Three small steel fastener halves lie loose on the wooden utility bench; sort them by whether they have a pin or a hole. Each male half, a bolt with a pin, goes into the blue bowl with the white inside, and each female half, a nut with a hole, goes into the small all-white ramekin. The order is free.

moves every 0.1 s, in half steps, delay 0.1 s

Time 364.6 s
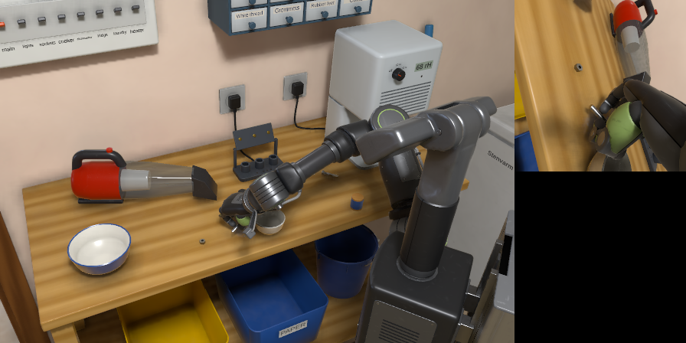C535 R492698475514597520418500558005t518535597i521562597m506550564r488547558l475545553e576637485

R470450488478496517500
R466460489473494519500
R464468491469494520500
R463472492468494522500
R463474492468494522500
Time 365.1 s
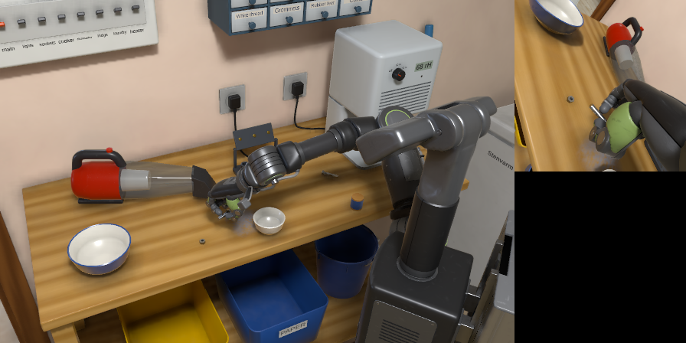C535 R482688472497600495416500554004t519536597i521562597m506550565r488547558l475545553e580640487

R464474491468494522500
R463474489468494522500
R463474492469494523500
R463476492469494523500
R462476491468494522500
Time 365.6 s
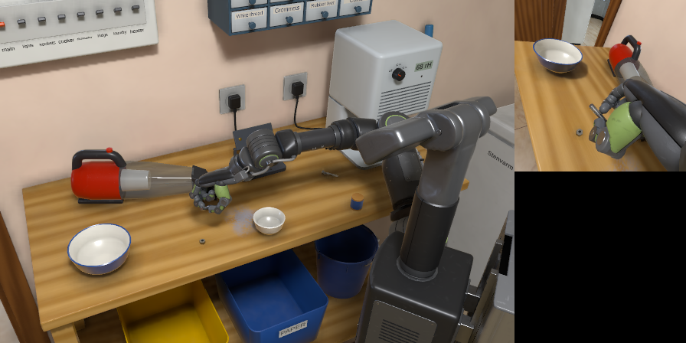C535 R472682469479592467413498549004t519536597i521562597m506550565r488547558l475545553e581645490

R457476489469494520500t500504498i500497499
R452476487469492520500
R442478483469490520500
R425480477472490520500t501504498m500500499
R412488470486490514500i501496498r500501499l500500499
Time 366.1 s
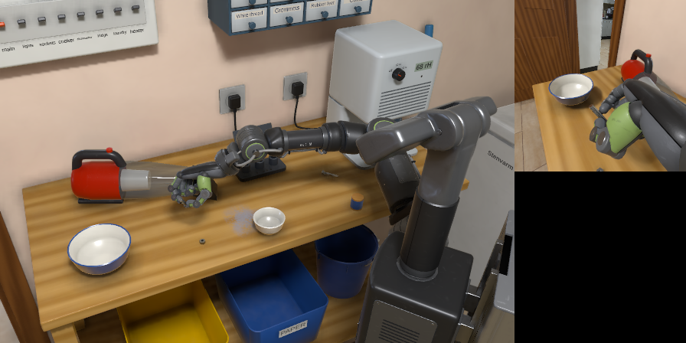C535 R457675465468574441410495543004t518536597i521562597m506550565r488547558l475545553e573650490

R405500464507488507500
R409510462527490501500m500500499
R422514463535492498500r500500499
R433514466540494499500
R441516471541496498500
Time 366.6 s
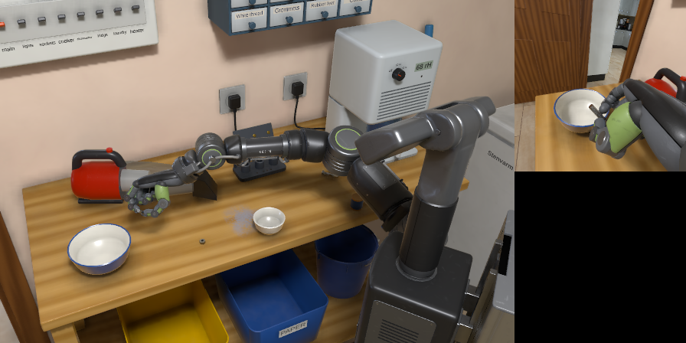C535 R435678457472584454406487533004t518536597i522562597m506550563r488547557l474545552e550648479

R446516473541498498500
R449516473541498498500
R449518473541496498500
R446520473541496498500
R451532475538498498500
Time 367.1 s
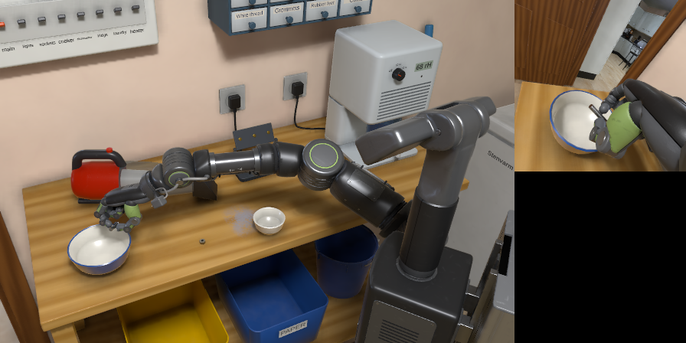C535 R421683452475596484405479523004t518536597i522562597m506550563r488547557l474545552e534649462

R459546480530498498500
R467554488520500500500
R477558495
R484554499i500497499
R490546499i500498499
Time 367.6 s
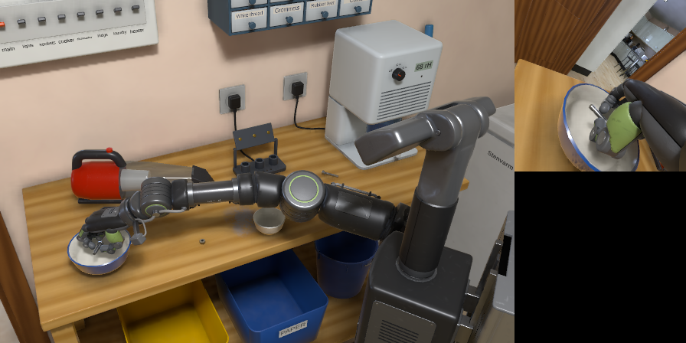C535 R413697449476597498405477519004t518536597i522562597m506550563r488547557l474545552e526659449

R493536496t501503498m500500501r500500501l500500501
R494524497
R497512497m500500502r500500502
Rl500500501
hold
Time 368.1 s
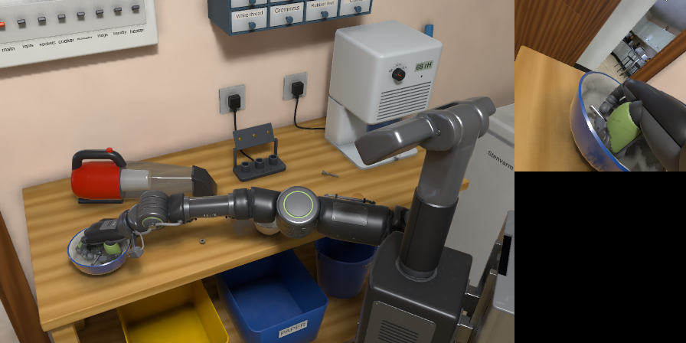C535 R411703449476597498405476519004t519536597i521562597m506550565r488547559l474545554e525664446

R503498500
hold
hold
Rt500502499i500499499
Rt500500501i500499500
Rt500499500i500501500
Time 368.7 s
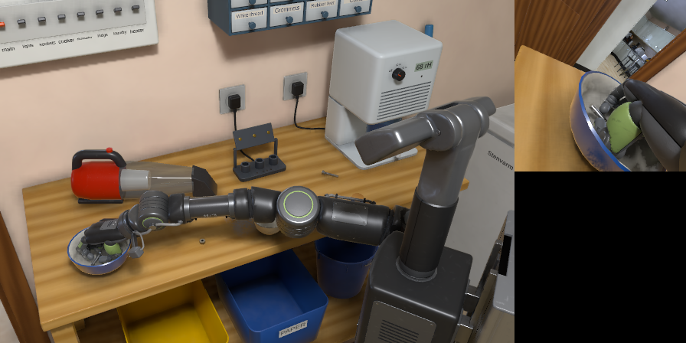C535 R411703449476597498405476519004t519536597i521562597m506550565r488547559l474545554e525664446

Rt500498499i500502500
Rt500498499
Rt500496500i499506501m500500501r500500501l500500501
R501500499t500498501m500500503r500499502l500499502
Rm500500504r500499503l500499503
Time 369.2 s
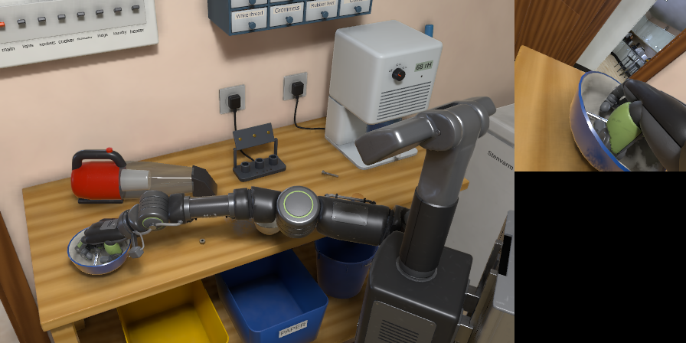C535 R411703449476597498405476520010t518532597i521568598m506550566r488547560l474544555e525664446

Ri500501500m500500504r500499503
Rl500500502
Rr500500502
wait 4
R504496499
hold
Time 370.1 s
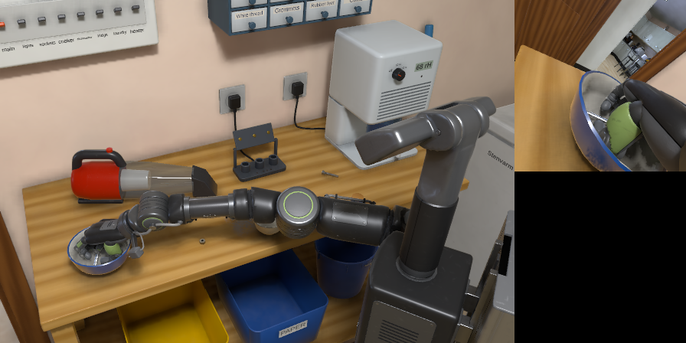C535 R411703449476597498405477519011t518532597i521569598m506550570r488546564l474544558e525664446

hold
hold
R504492499
R506482500
R510464501
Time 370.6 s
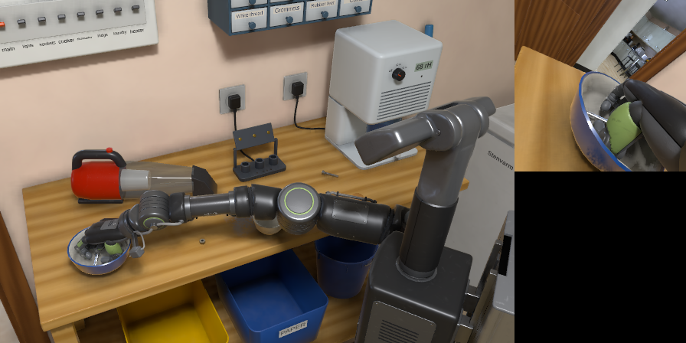C535 R412702449476597498405476519011t518532597i521569598m506550570r488546564l474544558e526662448

R514450500
R521434501497500500500
R527428504493500499500
R537436511483502497500
R544450515472504498500t500497500i499503500
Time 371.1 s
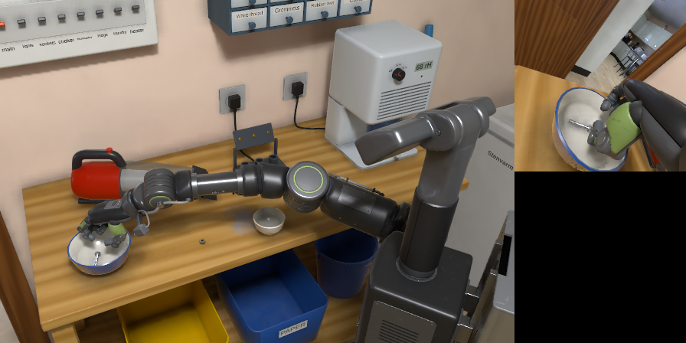C535 R416688450476597495405477521011t518532597i521569598m506550570r488546564l474544558e529654454

R548468519465506496500t500496500i499504500
R547476520463506495500
R550480520463506495500i500501500
R553482520465506496500e548490554
R561482523465508496500
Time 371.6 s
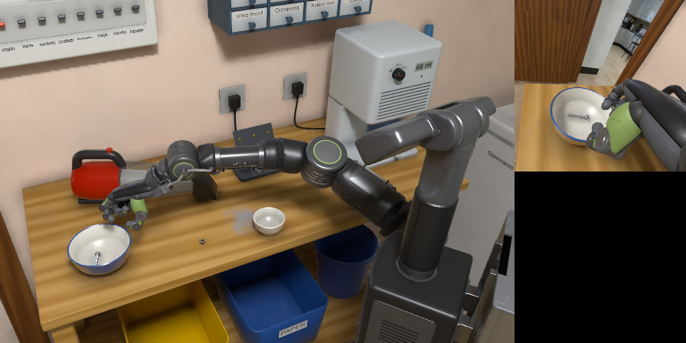C535 R430680455478591464406490532017t518528597i520572598m506550570r488546564l474544558e542647472

R571486527469512495500
R583496527486514492500
R587510525504516487500
R578520520518514484500
R568528516527512481500
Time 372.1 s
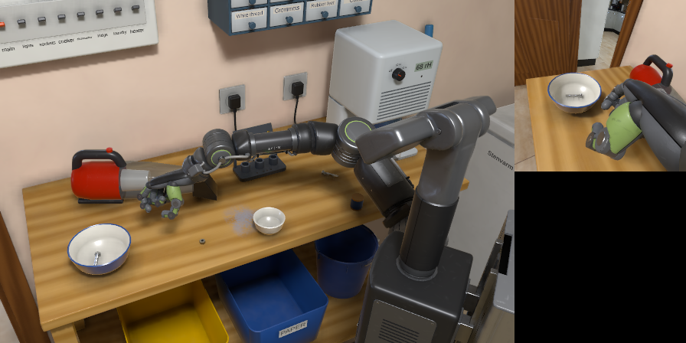C535 R450680462479589460411499545017t518528597i520572598m506550570r488546564l474544558e561642483

R557532513531510480500
R553532512532510481500
R550532512532510481500
R548532510531510482500
R543528508528508483500
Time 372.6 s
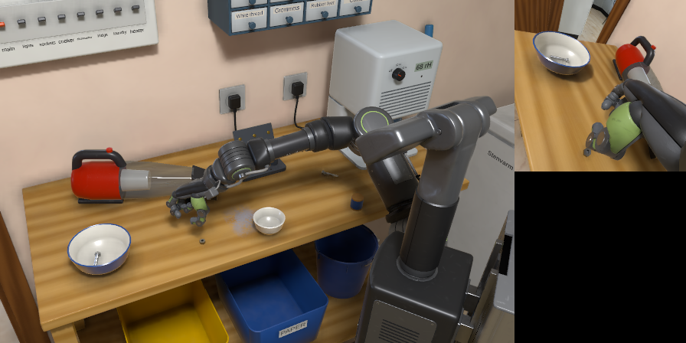C535 R465689466492599487415500553017t518528597i520572598m506550570r488546564l474544558e566635481

R535522506522506485500
R524516504517504488500
R514510503511504494500
R506504500506502497500
hold
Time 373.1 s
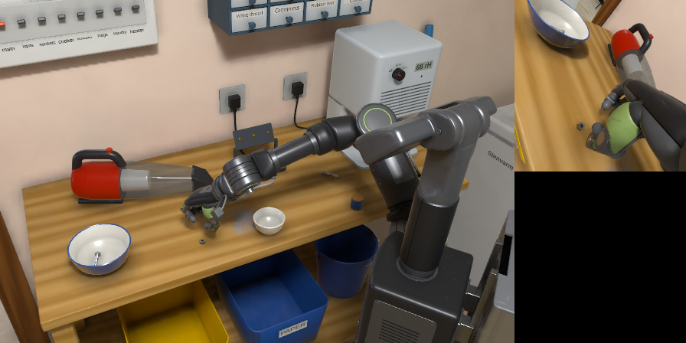C535 R471693468499600500418499557017t518528597i520572598m506550570r488546564l474544558e566633479

hold
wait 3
R500500494
hold
hold
hold
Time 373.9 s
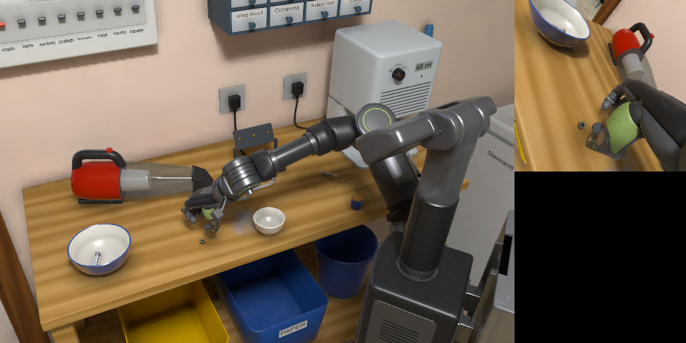C535 R471694468500600500418500557017t518528597i520572598m506550570r488546564l474544558e566633479

R501506499500498500500
R501516499
R501532499500496500500
R499542499500494500500
R499542499
R500536497500498500500
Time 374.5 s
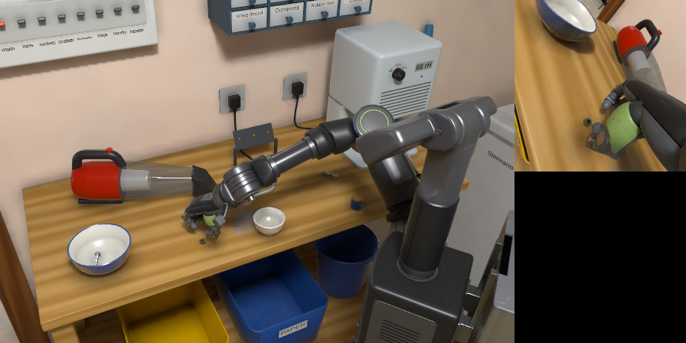C535 R471701468500600500416500554017t518528597i520572598m506550570r488546564l474544558e565635480

R503530497
R501522496
R500514497
R499510499
hold
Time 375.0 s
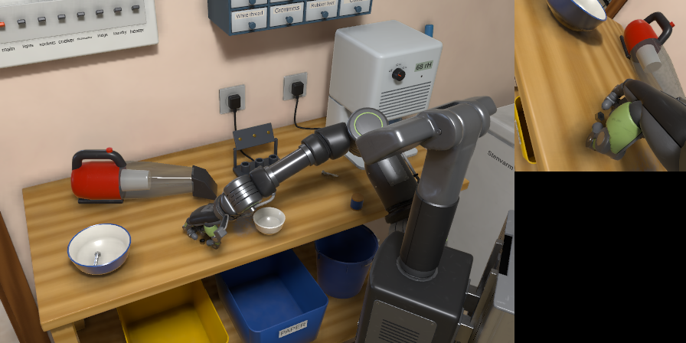C535 R471707468500600500415500553017t518528597i520572598m506550570r488546564l474544558e563636481

hold
Rt500503500i500497500
Rt500505501i500495500
hold
R501506499i501495500
Ri501495499
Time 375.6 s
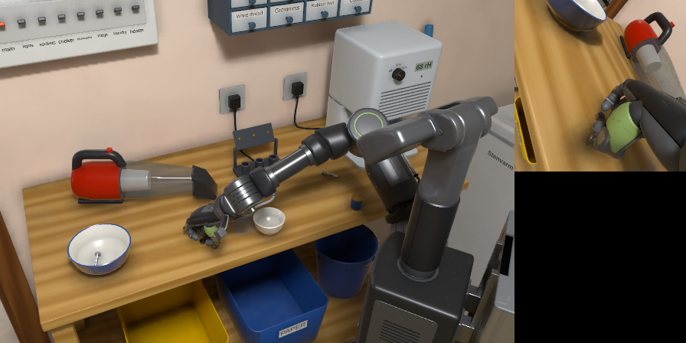C535 R471707468500600500415500553011t518532597i521568597m506550570r488546564l474544558e563636481

Rt500502500i501495499
Rt500502500i500495499
Rt500503501i500495499
Rt500503501i501496499
Rt500500501i500499499
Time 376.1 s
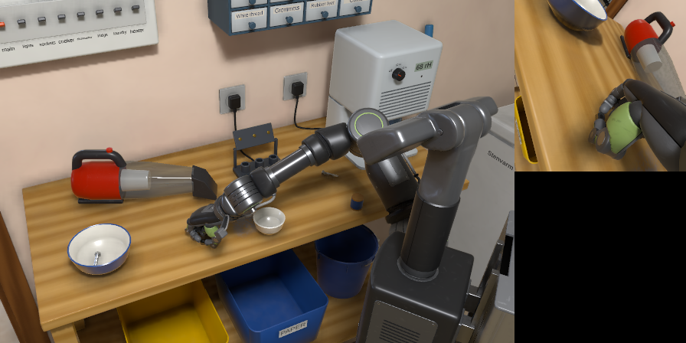C535 R471707468500600500415500553005t518534596i522561596m506550570r488546564l474544558e563636481

Rt500501499i500498498m500500498r500500498l500500499
Rm500500497l500500498
Rt500502500i500497499r500500498
Rm500500497r500500498l501500498
Rr500500498l501500498
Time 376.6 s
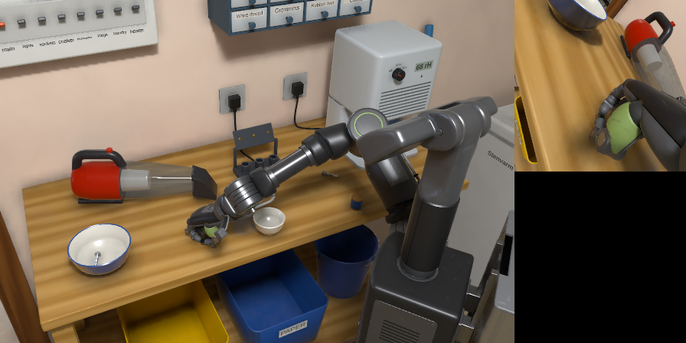C535 R471707468500600500415500553004t519535596i522561596m506550567r488546562l474544556e563636481

Rm500500497r500500498
hold
Rr500500498
R500500500
R500496500
R500486500
R499474499
R500464497
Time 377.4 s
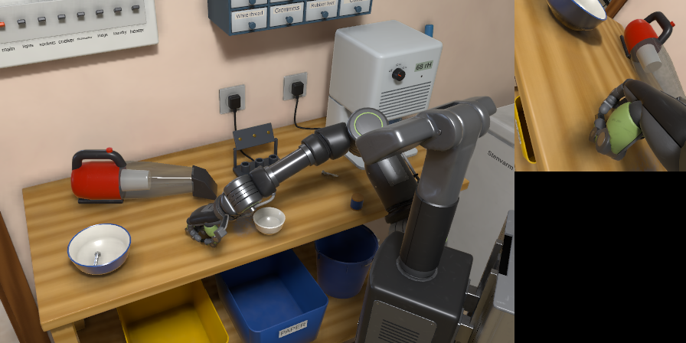C535 R471706468500600500415500553005t518535597i522561596m507550564r488546558l475544554e564636481

R503460497t501503499i501497498r500501499l500501499
R510450501500504506500
R521444504500508511500
R537448508500514520500
R550458512500520525500
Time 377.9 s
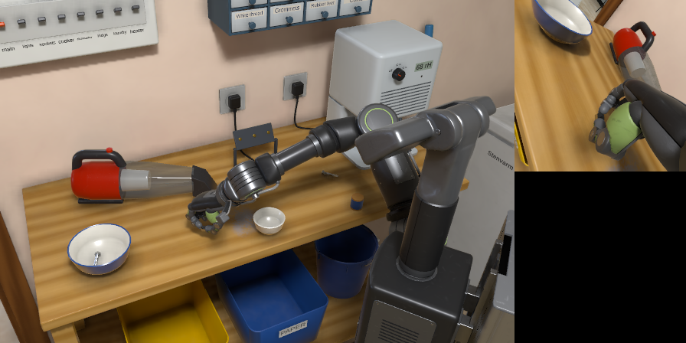C535 R474694469494600500418495557004t519535597i522560596m506550564r488547558l475545553e573633482

R555466515501524528500
R557470513501524528500
R562476513499528524500
R568482516499530516500e558544523
R568494519497530500500e539550523
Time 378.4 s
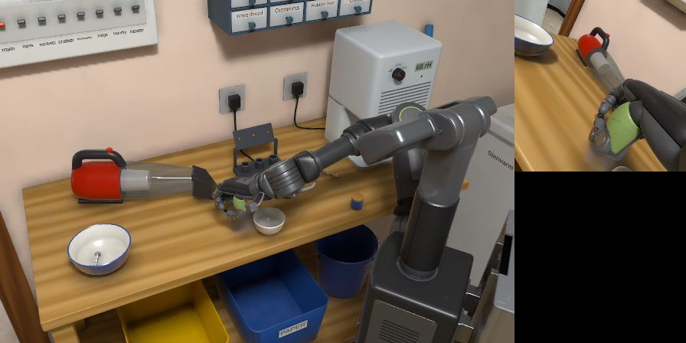C535 R488686473471596504436478573004t519535597i522560596m506550564r488547557l475545553e591639487

R564506520494530486500e521536515
R557514519493528476500
R551516516491526472500
R547520515491524469500
R544528515492522470500
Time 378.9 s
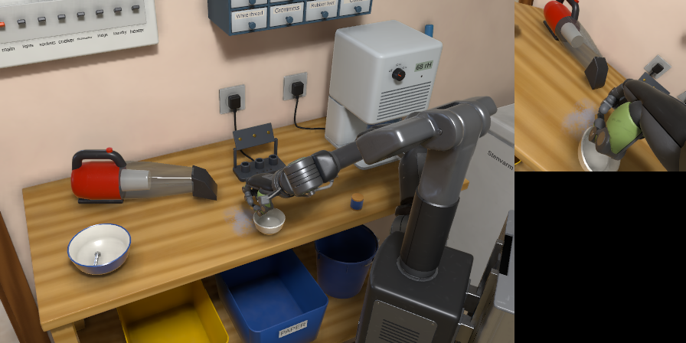C535 R504688478486599503454490588004t519535597i522560596m506550564r488547557l475545553e594643488

R533536512494516477500
R520540505497510486500
R508532500
R503520497500502497500
hold
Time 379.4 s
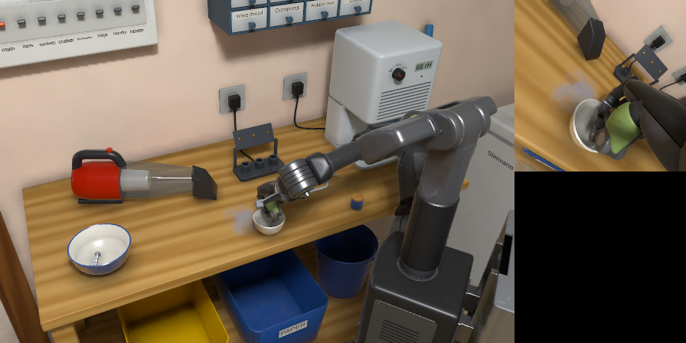C535 R511696480500600500463500593004t519535597i522560596m506550564r488547557l475545553e593643489

hold
R499498499
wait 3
Rt500502499i500499499
Rt500501500i500499500
Rt500499500i500501500
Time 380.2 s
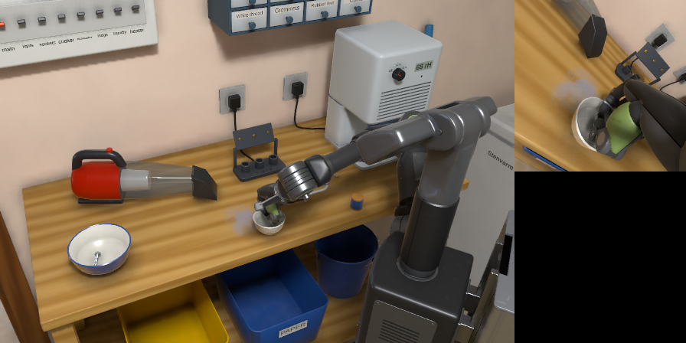C535 R511697480500600500463500593005t519535597i522561596m506550564r488547557l475545553e593643489

Rt500498500i500502500
Rt500497501i500502500
Rt500496500i500503500
Rt500496500i499507501m500500503r500499502l500500501
Rt500499500m500500504r500499503l499500502
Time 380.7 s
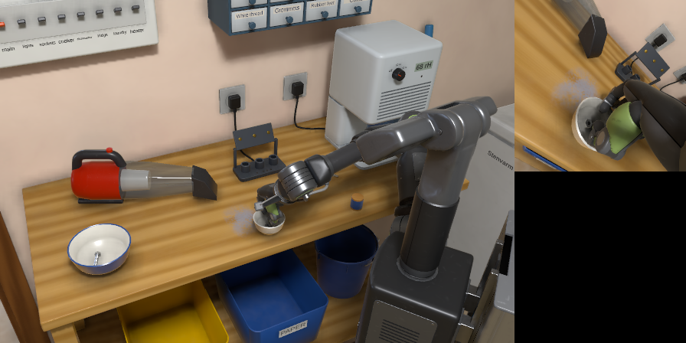C535 R511697480500600500463500593011t519530597i522565597m506550565r488547558l475545553e593643489

Rt500501501m500500505r500499503l500500503
Rt500502500r500499503l500500502
Rt500501500m500500502r500500503l500499503
Rm500500501
Rm500500501
hold
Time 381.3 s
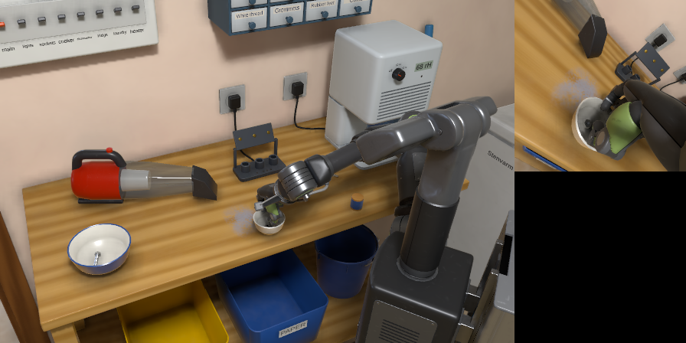C535 R511697480500600500463500593012t519531597i521569597m506550570r488546563l474544558e593643489

hold
R499490499
R500480500t500499500i499501500
R504468504499502504500
R511460508494504509500
R522466521489506517500e551560513
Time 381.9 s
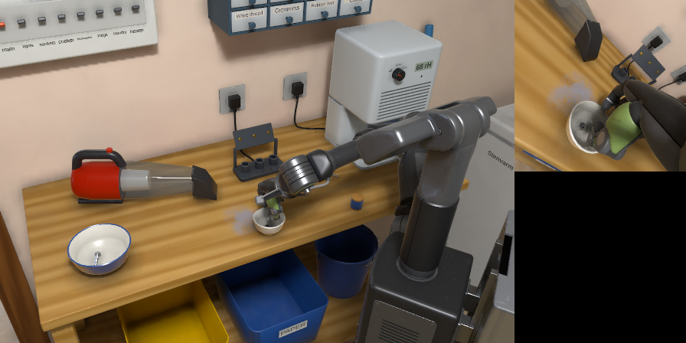C535 R512691481497600498464500593013t519531597i520570597m506550570r488546563l474544558e596645489

R532476533483510526500e567598514
R536484540482512530500e569616506
R536484540482512530500e561616492
R537484539482512530500e556606479
R537484539482514530500
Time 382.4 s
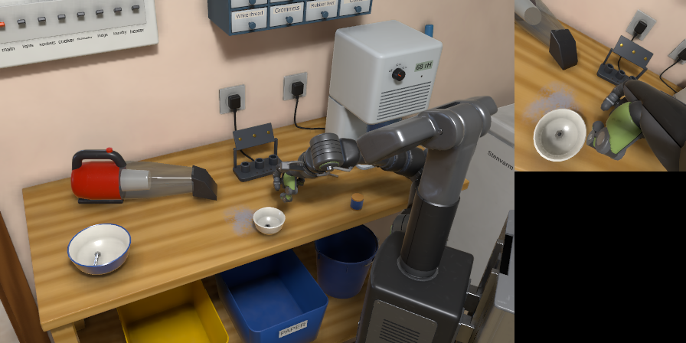C535 R520686491470594484472507596013t519530597i520570597m506550570r488546563l474544558e612672489

R540486545484516529500
R540484545482514530500
R543486550484516529500
R549488556486520526500e532552456
R558494564493522513500e529528464
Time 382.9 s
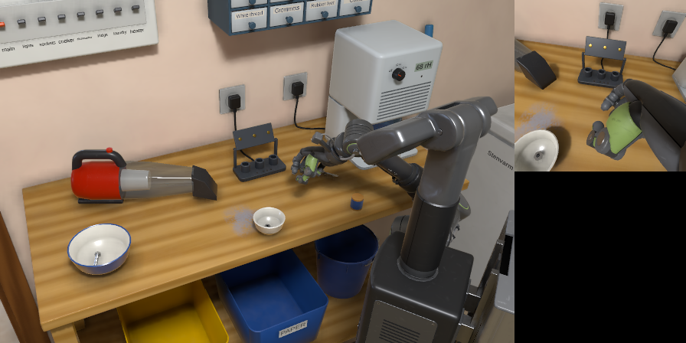C535 R531682504444580477484516597013t519530597i520570597m506550570r488546563l474544558e621692478

R561502570500524497500
R552510564504522482500
R542514554507520470500
R536518546506516465500
R530518540506514465500
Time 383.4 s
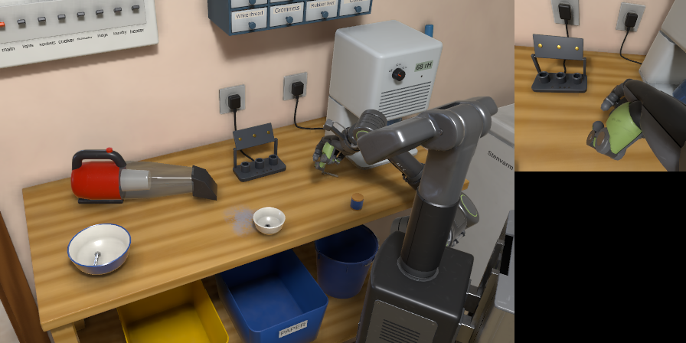C535 R545685520454588489504514599013t519530597i520570597m506550570r488546563l474544558e624690477

R529518539506514465500
R528520538506514465500
R526520536505512463500
R526520536505512463500
R525518532505512466500
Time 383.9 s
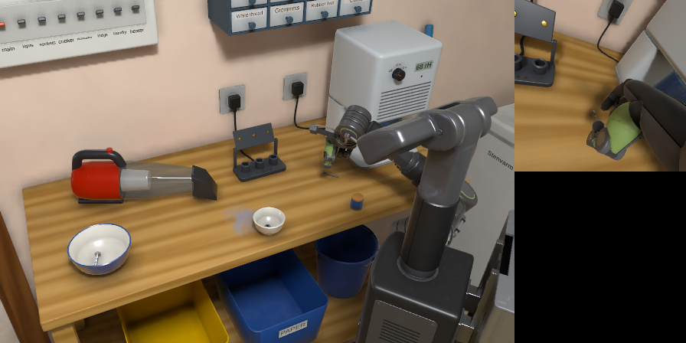C535 R554691531485599497519506598013t519530597i520570597m506550570r488546563l474544558e621681482

R520514528504510473500
R514510520504506482500
R509506511503504489500
R503502503503502494500
hold
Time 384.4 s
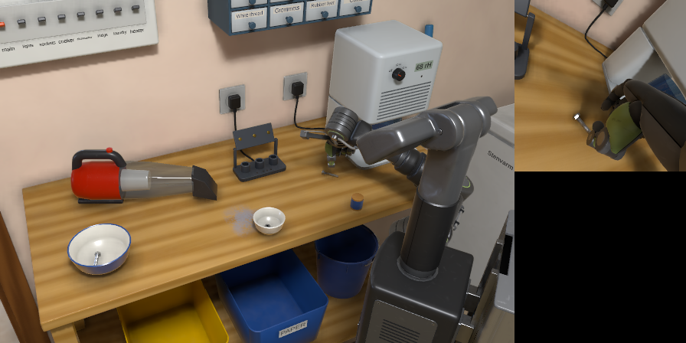C535 R558693536500600500525500597013t519530597i520570597m506550570r488546563l474544558e620678484

hold
hold
hold
R499498499
hold
R497498500
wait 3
R501506499
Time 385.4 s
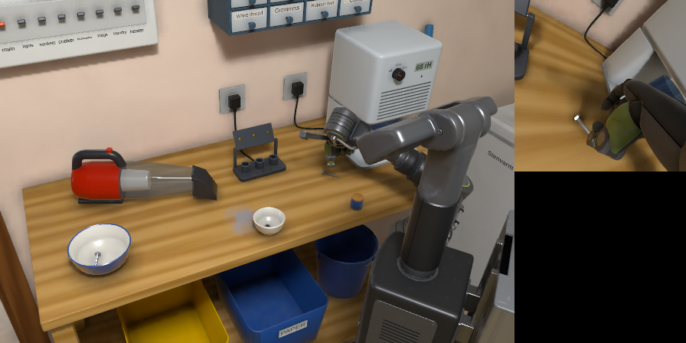C535 R558693536500600500525500597013t519530597i520570597m506550570r488546563l474544558e619678484

R501516499500502500500
R501530499500504500500
R500542497500504500500
R499542499500504500500
R499536499
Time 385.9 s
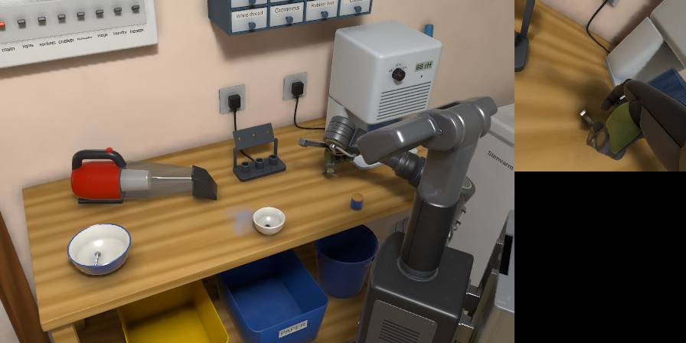C535 R558702536500600500528500596013t519530597i520570597m506550570r488546563l474544558e621680483

R499530499
R500522497
R500516497
R499510499
hold
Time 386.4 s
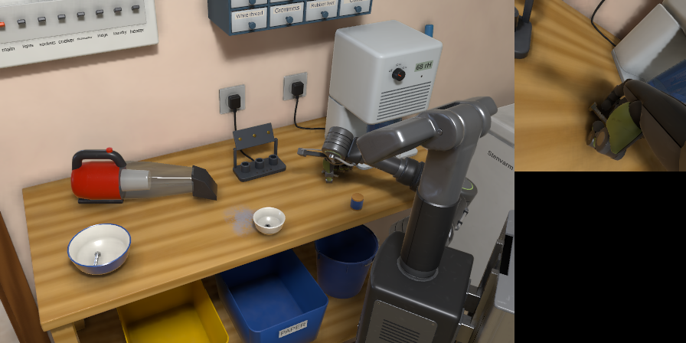C535 R558707536500600500528500596013t519531597i520570597m506550570r488546563l474544558e622681482

hold
Rt500502501i500497500
Rt500505501i501495500
hold
Ri501495499
Ri500495499
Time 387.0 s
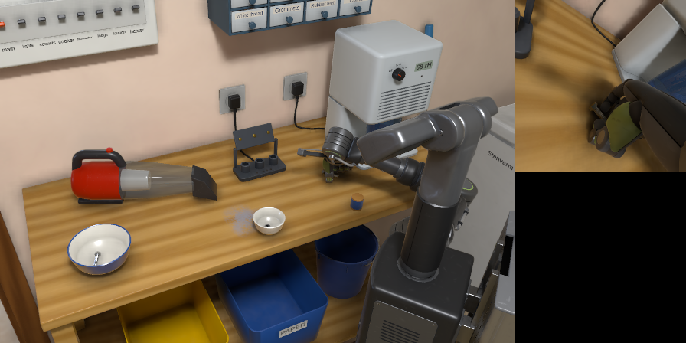C535 R558707536499600500528500596007t518534597i521565597m506550570r488546563l474544558e622681482

Ri500495499
Rt500498500i500499500
Rt500501499i500498499m500500498r500500498l500500499
Rm500500497l501500498
Rt501504499i501497498r500500498
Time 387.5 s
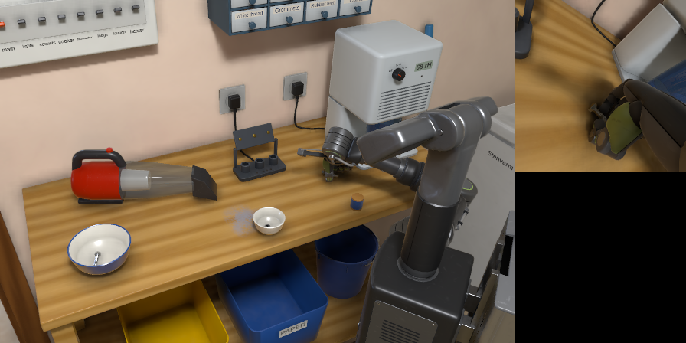C535 R558707536499600500528500596006t518534596i521563597m507550569r488546562l474544557e622681482

R501502499m500500497r500500498l501500498
Rr500500498l500500498
Rt500503500i500497499m500500497r500500498l500500498
Rr500500498l500500498
R500498500m500500498r500500498
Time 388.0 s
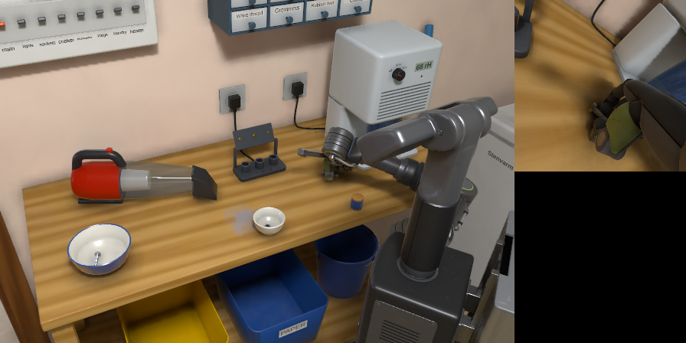C535 R558707536500600500528500596005t519535596i522562596m507550565r488546559l475544554e622681482

R500492500
R500482500
R500472497t501504498m500500499r500501499l500501499
R499464496
R499460499
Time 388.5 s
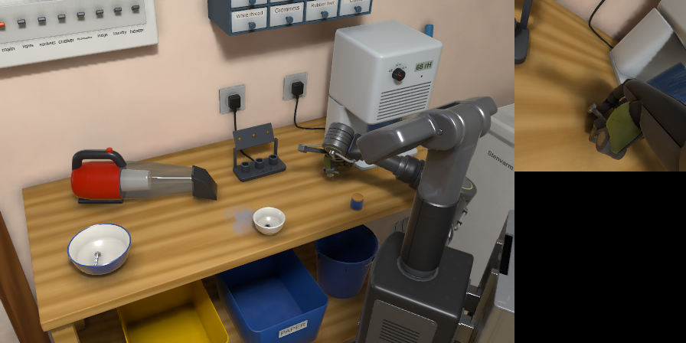C535 R558702536500600500528500596004t518535597i522562596m507550563r488547557l475544552e621680482

R497458500
R499458499
R497456497
R494454494499498501500
R474452483497492509500
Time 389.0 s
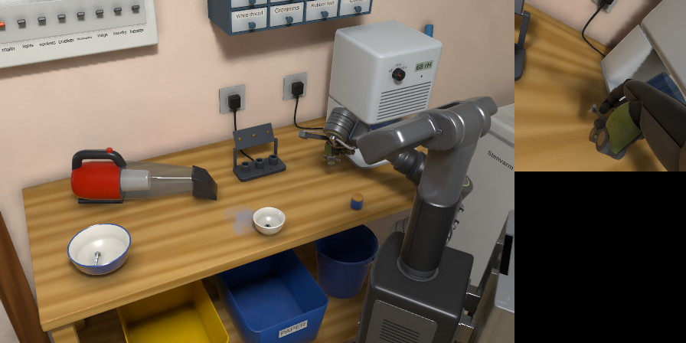C535 R557691536499600499528501596004t518535597i522562596m507550563r488547557l475545552e619677485

R453454471495486517500
R437462462493480524500
R428470456492476528500
R426478453491476530500
R426480453489476528500
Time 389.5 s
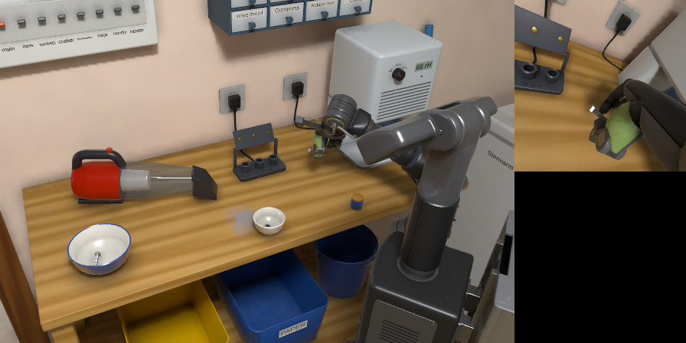C535 R541682526479597491509511599004t518535597i522562596m507550563r488547557l475545552e616674487

R424480455489476528500
R423478453491476530500
R423480453491476530500
R424480455491476530500t501505497l499501500
R424480455489476531500
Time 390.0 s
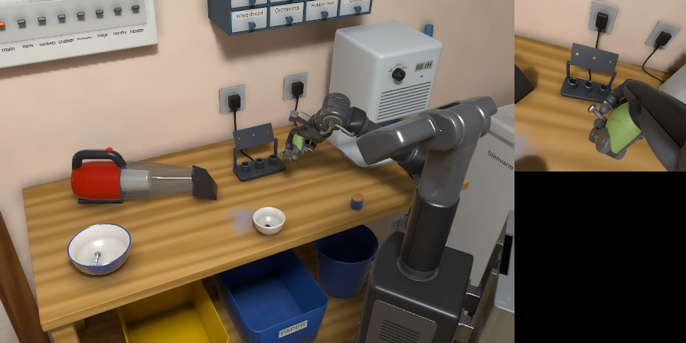C535 R521677514459588476484518597004t518535597i522562596m507550563r488547557l475545552e613670489

R423480453489474531500
R419480452491474530500
R414482451493474527500
R407488446495472523500
R403492445496470518500
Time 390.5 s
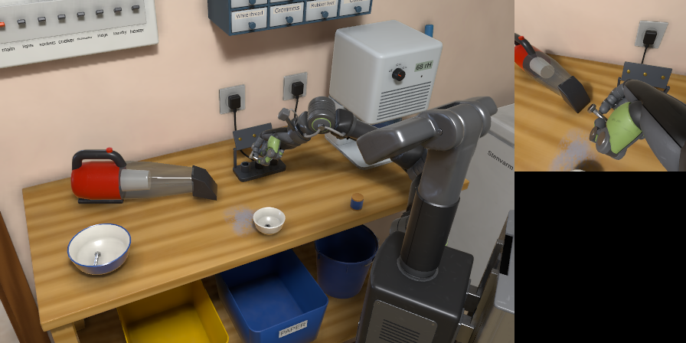C535 R499672501447574459457518588004t518536596i522562596m507550563r488547557l474545552e607664491

R401496444499470513500
R400498442503470508500
R401502441509472506500
R401506441513472504500
R404510441518472501500
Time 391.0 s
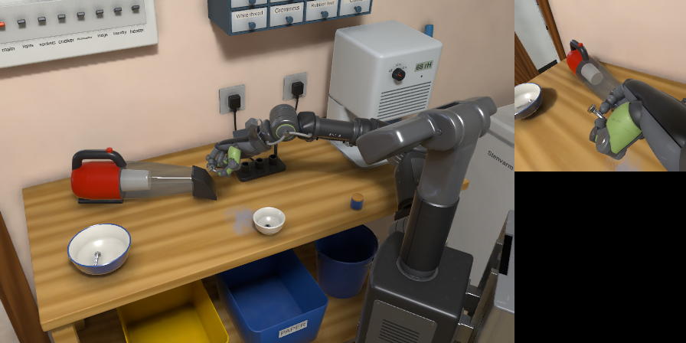C535 R473671486455573448434512574004t518536596i522562596m507550563r488547557l474545552e589650492

R406514442525474500500
R410516444530476501500
R417518445533476501500
R421518446534478499500
R423518448534480499500
